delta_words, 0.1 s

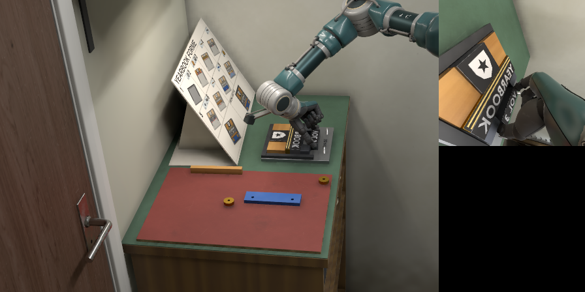R 168 1062 1727, 50 85 -12, 22 1 98, 46, tips 15 8 125, 16 93 127, 6 45 62, -10 43 56, -22 42 51. Base. Camera 1096, -5 52 85, 100 9 0

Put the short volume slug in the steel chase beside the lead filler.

R up 17 open 2t500498500i499500500m500499501r500500500l500500500 B500500500
